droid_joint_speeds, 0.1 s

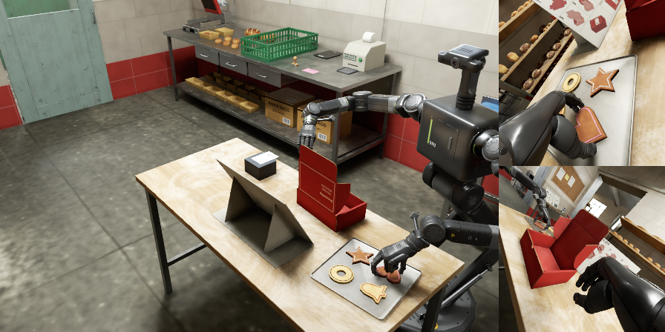R joints 46 73 -43 90 131 -54 -65, 489 -335 973, 22 36 -91, 48 77 42, 10, tips 15 34 124, 21 59 125, 4 59 125, -12 60 121, -27 62 110. L joints 36 62 -43 106 55 -54 18, 486 306 841, 2 0 -100, -95 32 -2, 71, tips 15 -5 124, 24 -93 126, 6 -90 125, -10 -41 58, -21 -41 53. Torso joints 290. Base. Camera 1229 1161 1879, -25 -83 -50, -95 31 -4

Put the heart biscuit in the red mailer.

[0.00, 0.00, 0.00, 0.00, 0.00, 0.00, 0.00, 0.90, 0.000, 0.000, 0.000, 0.000, 0.000, 0.000, 0.000, 0.000, 0.000, 0.000, 0.000, 0.000, 0.000, 0.000, 0.000, 0.05, 0.02, 0.02, 0.02, 0.06, -0.06, -0.01, 0.41, 0.000, 0.000, 0.000, 0.000, 0.000, 0.000, 0.000, 0.000, 0.000, 0.000, 0.000, 0.000, -0.003, -0.008, -0.018, 0.000, 0.000, 0.000, 0.00]
